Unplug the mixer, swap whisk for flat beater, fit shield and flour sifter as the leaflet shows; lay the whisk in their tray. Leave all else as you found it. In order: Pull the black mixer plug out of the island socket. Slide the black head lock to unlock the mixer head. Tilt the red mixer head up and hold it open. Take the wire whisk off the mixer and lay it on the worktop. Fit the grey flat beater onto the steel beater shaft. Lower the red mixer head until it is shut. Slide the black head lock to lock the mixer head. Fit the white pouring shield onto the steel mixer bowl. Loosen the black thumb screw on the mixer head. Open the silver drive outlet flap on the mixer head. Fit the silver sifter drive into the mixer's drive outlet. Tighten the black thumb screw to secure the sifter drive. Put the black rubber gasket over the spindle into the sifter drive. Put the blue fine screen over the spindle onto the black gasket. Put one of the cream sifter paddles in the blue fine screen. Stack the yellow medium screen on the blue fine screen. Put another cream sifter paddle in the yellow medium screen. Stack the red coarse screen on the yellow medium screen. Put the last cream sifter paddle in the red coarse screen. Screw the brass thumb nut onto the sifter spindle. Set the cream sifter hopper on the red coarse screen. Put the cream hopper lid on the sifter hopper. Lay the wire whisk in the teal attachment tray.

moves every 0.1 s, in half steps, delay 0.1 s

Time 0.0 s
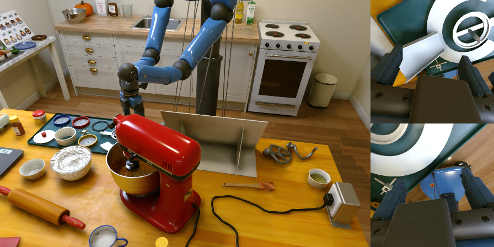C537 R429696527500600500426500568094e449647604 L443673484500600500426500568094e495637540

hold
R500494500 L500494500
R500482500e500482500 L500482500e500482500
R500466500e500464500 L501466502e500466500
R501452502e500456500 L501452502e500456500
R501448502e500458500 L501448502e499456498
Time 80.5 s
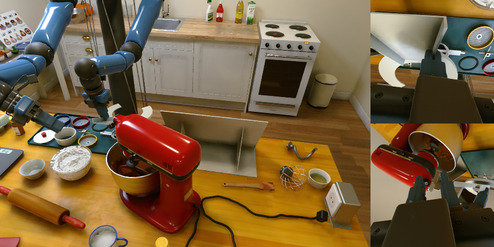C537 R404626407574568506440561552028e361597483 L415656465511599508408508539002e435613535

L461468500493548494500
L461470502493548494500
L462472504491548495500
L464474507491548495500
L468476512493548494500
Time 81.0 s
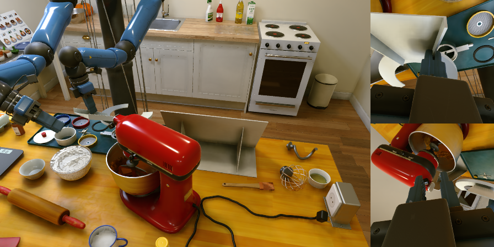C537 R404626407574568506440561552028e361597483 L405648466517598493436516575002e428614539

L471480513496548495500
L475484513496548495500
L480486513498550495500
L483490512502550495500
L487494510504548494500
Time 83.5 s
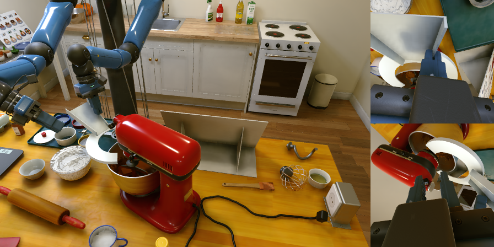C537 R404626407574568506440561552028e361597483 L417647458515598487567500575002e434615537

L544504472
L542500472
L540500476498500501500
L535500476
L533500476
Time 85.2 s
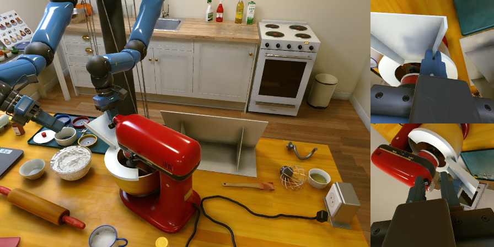C537 R404626407574568506440561552028e361597483 L435652446515598486567500574002e443610531

hold
hold
hold
hold
hold
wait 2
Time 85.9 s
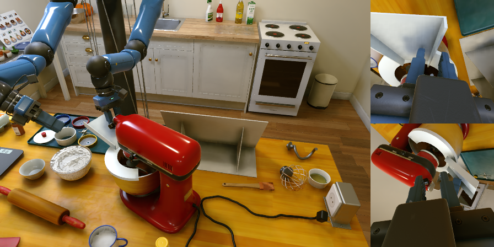C537 R404626407574568506440561552028e361597483 L435652446515598486567500574026e443610531

L500496500
L497480503
L493462505498500501500
L493452503486500513500
R503498503 L494454501473500523500
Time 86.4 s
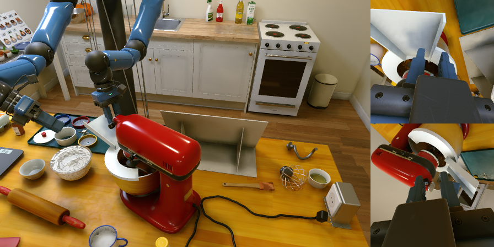C537 R404626407574567506440561552028e361597483 L433645446511598482567506574026e444612532

R525498511502496499500 L501470497463498530500
R551498521502492499500 L508486494459498536500
R571500527503488501500 L515494494455498537500
R584502531503488501500 L517492495455498537500
R584502533502488499500 L515490495455500537500
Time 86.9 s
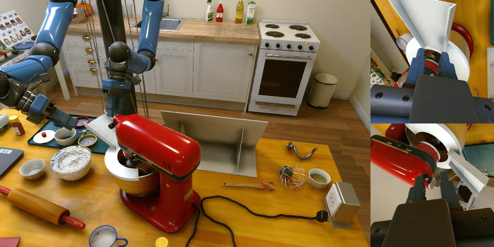C537 R418626412573567513436560549028e368598484 L435640445484582446557553563026e453631546

R578504533504488498500 L516490497453498538500
R559508524502490499500 L515488500453496536500
R537510514500494500500 L515486500453496536500
R516506506 L516484497453496538500
L515482495453494538500
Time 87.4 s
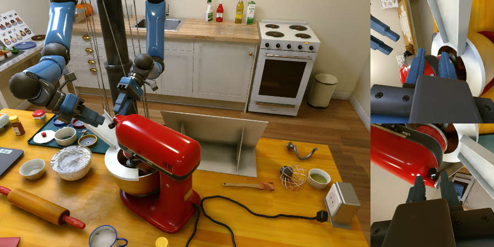C537 R432628418572567519433559545028e375598485 L440636444463542417530590532026e461645566

R498500501 L516482493455490537500
L516484491457486537500
L512488492467486530500
L507494497478490520500
L504498498490494511500
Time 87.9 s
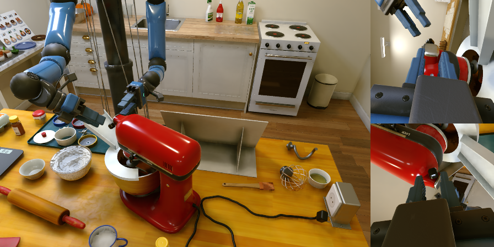C537 R432628418572567519433559545028e375599485 L443632443466502406501600501026e461649576

hold
hold
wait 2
R501498502
R502496504
hold
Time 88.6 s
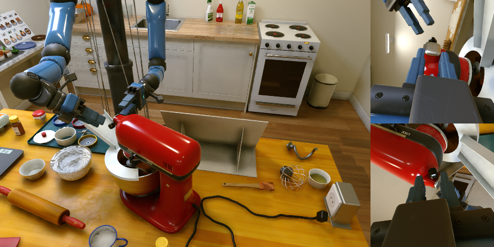C537 R432628418572567519433559545028e376599485 L443632442467500405500600500026e461649576

hold
hold
R510510502
R521518504
R527522506
R524520505
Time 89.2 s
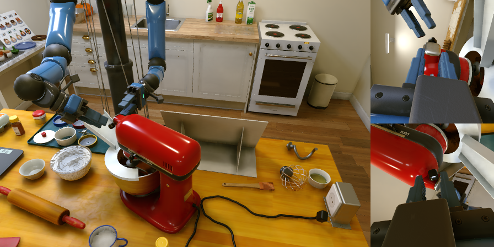C537 R435630419572567519433559545028e377600486 L443632442467500405500600500026e461649576

R518516505
R511508504
hold
hold
hold
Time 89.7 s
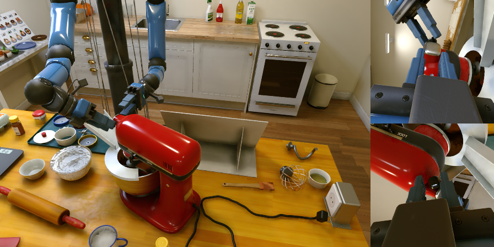C537 R439633420572567519433559545028e379600486 L443632442467500405500600500026e461649576

hold
R500498500500500500472 L500500500500500500534
hold
hold
hold
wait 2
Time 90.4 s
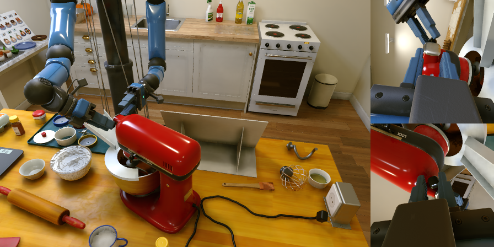C537 R438633420572567519433559545020e379600486 L443632442467500405500600500044e461649576

hold
hold
R502498499498500496500
R502498499489500485500
R503498497481502471500
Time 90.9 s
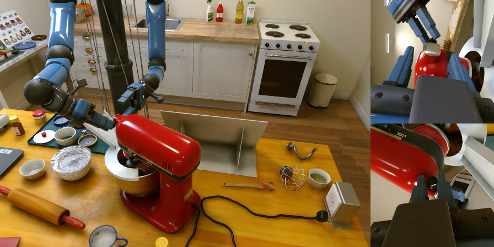C537 R438633420575564517436563543020e378603488 L443632442467500405500600500060e461649576

R503498497473502459500
R503496497466500454500
R505496496466500452500
R505496496466500452500
R505494496465502450500
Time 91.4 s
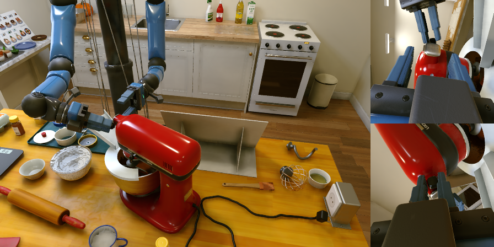C537 R438633420595530504469593520020e371619496 L443632443467500405500600500060e461649576

R505494496468502453500
R505494496475502463500
R503494497482502475500
R503494497490502487500
hold
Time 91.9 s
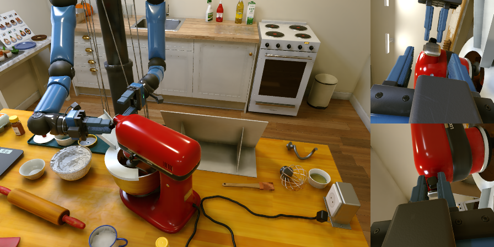C537 R438633420600502500498600501020e369622498 L443632442467500405500600500060e461649576

hold
R500500500500500500500
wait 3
R502500499500500500510
R502500499500500500508
hold
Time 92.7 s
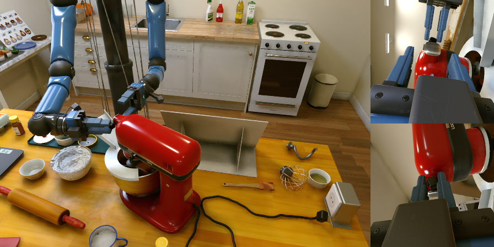C537 R438633420600501500499600501021e369622498 L443632442467500405500600500060e461649576

hold
R501500502501500502500
R501498502508500512500
R502496499518500525500
R502496499525500537500
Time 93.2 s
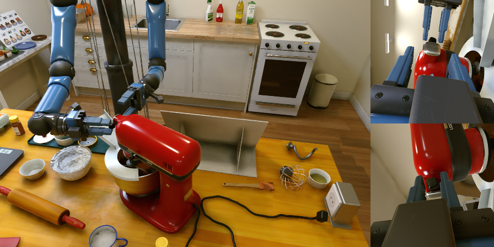C537 R439633420600508500492600505028e370622498 L443633442467500405500600500060e461649576

R500498500530500543500
R500502500534500548500
R500502500535500550500
R501502502533500549500
R499500503532500547500
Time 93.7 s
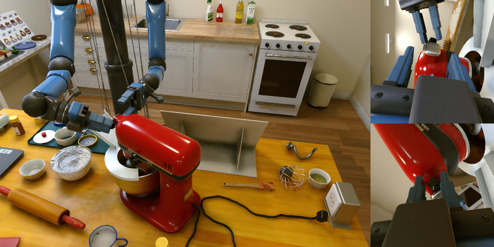C537 R439633419587548509452581533028e374612492 L443632442467500405500600500060e461649576

R499500503526500539500
R498498501518500527500
R499498503511500515500
hold
R498500501
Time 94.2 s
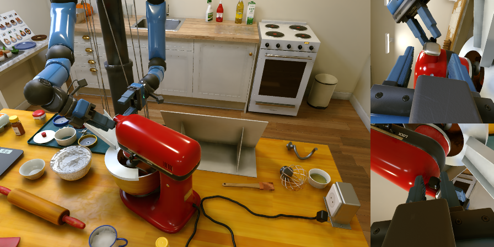C537 R439633420572567519433559546028e379600486 L443633442467500405500600500060e461649576

hold
R500500500500500500472
hold
hold
hold
hold
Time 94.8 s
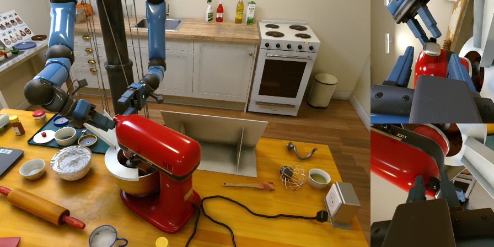C537 R439634420572567519433559546025e379600486 L443632442467500405500600500060e461649576

hold
R500498500497500499500
R502498499490500487500
R502498499479500472500
R501496497471500460500
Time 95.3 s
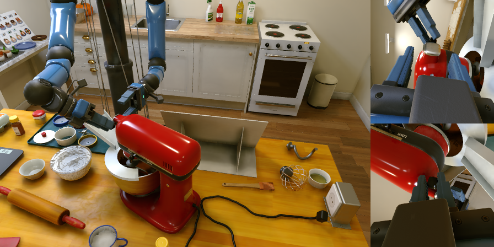C537 R438634420576563516437565543019e376607489 L443632442467500405500600500060e461649576

R501496497466500452500
R504496498464500448500
R504496498464500448500
R502496499471500458500
R502496499482502473500
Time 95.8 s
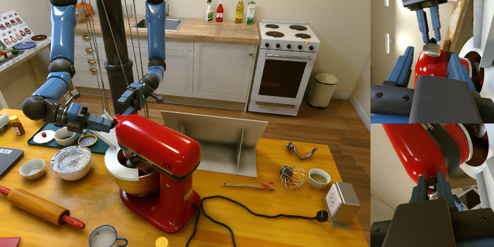C537 R439633420597525502475595516019e370621498 L443632442467500405500600500060e461649576

R502496499491502484500
hold
hold
L495498485
L490498467
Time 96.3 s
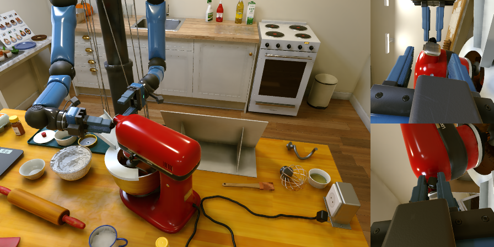C537 R439633420599516501484598510019e370622499 L443633442467500405500600500060e461648575

L485498456
L484498455
L486494464
L493488479
L497486493
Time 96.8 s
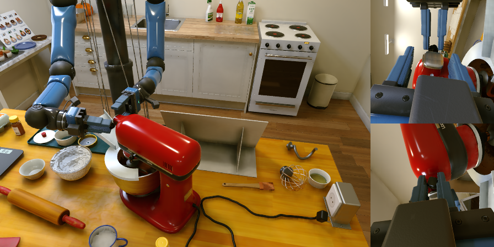C537 R439633420599516500484598511019e370622499 L440632431467500406500600500060e460644565

L498486501
L493490505
L491490509
L489488509
L491484509
